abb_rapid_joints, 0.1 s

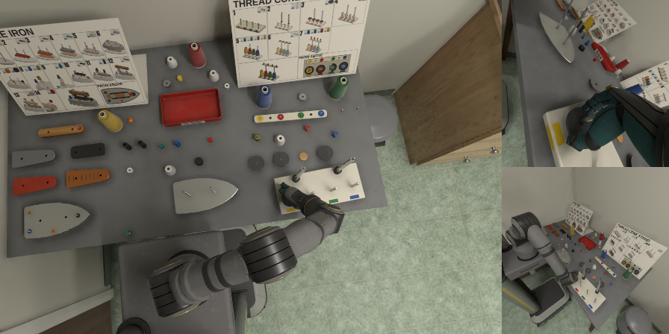R joints 76 47 0 102 45 54 -143, 242 -322 35, 0 0 -100, 84 54 0, 45, tips 13 11 104, 18 69 105, 4 69 105. Torso joints 596. Base. Camera 152 -180 1095, 19 -3 -98, -15 -99 0
MoveAbsJ [76.0,46.8,0.4,102.2,44.6,54.0,-142.7], vmax, fine, tool0;
g_MoveTo 45.3;
Set_thumb [13.2,11.1,104.4];
Set_index [17.9,68.9,105.1];
Set_middle [3.7,69.1,105.2];
Set_torso [596.1];
Set_base [0.0,0.0,0.0];

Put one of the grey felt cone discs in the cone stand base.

MoveAbsJ [76.1,47.7,0.6,101.8,44.8,53.4,-143.1], vmax, fine, tool0;
g_MoveTo 45.9;
Set_thumb [13.2,10.1,104.4];
Set_index [17.9,69.8,105.1];
Set_middle [3.7,70.1,105.2];
Set_base [-0.2,0.0,0.0];
